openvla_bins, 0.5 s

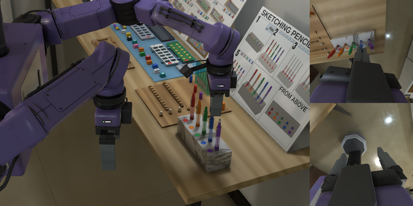R -95 99 1112, -2 83 56, -2 56 -83, 94. L 163 19 1388, 0 83 56, 2 56 -83, 5. Base. Camera 953, 2 -83 -56

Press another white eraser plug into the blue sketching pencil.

128 128 128 128 128 128 255 128 124 125 129 105 114 0 128 128 128
